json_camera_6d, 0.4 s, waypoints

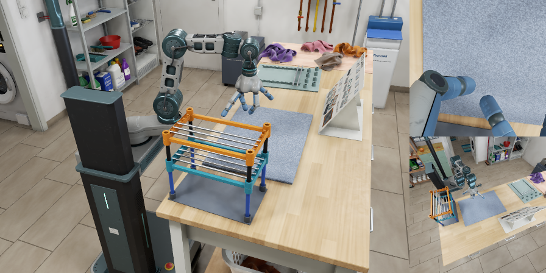R 183 -116 1520, 4 84 55, 53 45 -72, 15, tips 0 -17 158, 124 0 138, 0 17 158, -124 0 138. Base. Camera 1812, -4 -84 -55
{"arm": {"position": [0.183, -0.116, 1.520], "rotation": [0.849, -0.314, 0.424, 0.527, 0.448, -0.723], "gripper": 0.015, "thumb": [0.000, -0.017, 0.158], "index": [0.124, 0.000, 0.138], "middle": [0.000, 0.017, 0.158], "ring": [-0.124, 0.000, 0.138]}, "base": [0.000, 0.000, 0.000]}

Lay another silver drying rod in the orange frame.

{"arm": {"position": [0.238, -0.131, 1.657], "rotation": [0.574, -0.469, 0.671, 0.817, 0.286, -0.500], "gripper": 0.014, "thumb": [0.000, -0.017, 0.158], "index": [0.124, 0.000, 0.138], "middle": [0.000, 0.017, 0.158], "ring": [-0.124, 0.000, 0.138]}, "base": [0.000, 0.000, 0.000]}
